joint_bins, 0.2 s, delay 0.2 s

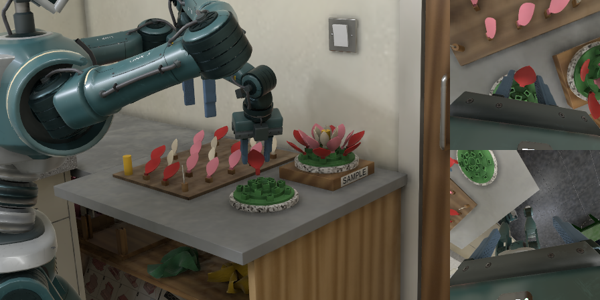R joints 116 45 -86 123 -62 98 -99, 322 -144 1148, 0 0 -100, 0 -100 0, 110. L joints 96 9 -112 72 -90 88 -39, 532 89 945, 6 33 -94, 98 -18 0, 43. Torso joints 425. Base. Camera -133 -1489 1472, 34 90 -28, 93 -37 -6

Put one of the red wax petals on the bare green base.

128 128 128 128 128 128 128 255 127 131 128 133 125 123 134 91 128 128 128 128
